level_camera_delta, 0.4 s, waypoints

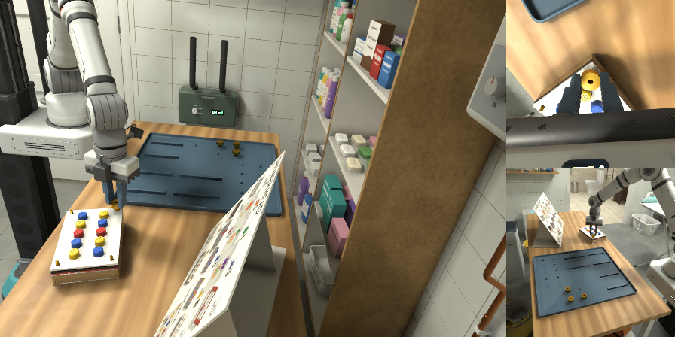R -272 535 720, 0 100 0, 95 0 -32, 23. Base. Camera 614, 5 50 86, 99 -10 0

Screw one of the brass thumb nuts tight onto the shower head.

R500500500500603500495
